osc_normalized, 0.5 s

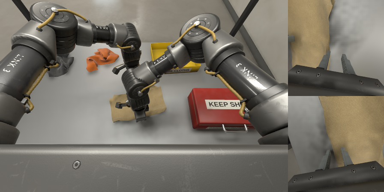R 361 26 28, 5 1 -100, 97 23 6, 33. L 543 56 61, -6 -2 -100, 98 21 -6, 36. Base. Head 0 61. Camera 116 0 674, 48 0 -87, 0 -100 0

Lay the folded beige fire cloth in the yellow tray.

[-0.001, -0.001, -0.079, 0.000, 0.000, 0.000, 0.41, 0.000, 0.000, 0.000, 0.000, 0.000, 0.000, 0.35, 0.000, 0.000, 0.000, 0.000, 0.000]
